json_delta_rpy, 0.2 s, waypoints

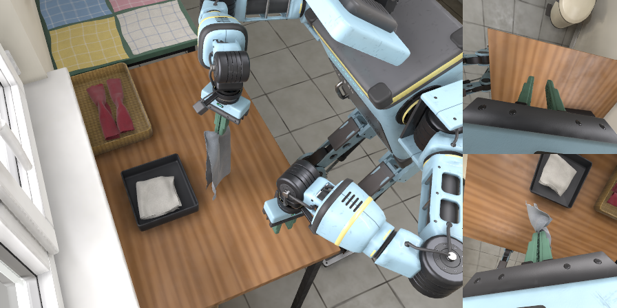R 506 -17 254, 14 0 -99, 56 -82 8, 2. L 450 248 147, 7 0 -100, 100 0 7, 25. Base. Camera 751 629 1148, -22 -52 -83, -92 39 0

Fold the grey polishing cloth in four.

{"right": {"position": {"x": 15.9, "y": -4.4, "z": 21.5}, "rotation": {"roll": -4.1, "pitch": -4.5, "yaw": 18.6}, "grip": 0.00}, "left": {"position": {"x": -17.7, "y": 11.3, "z": 4.9}, "rotation": {"roll": 0.0, "pitch": -1.4, "yaw": 0.0}}, "base": {"forward": 0.1, "left": 0.6, "turn_left": 0.0}}
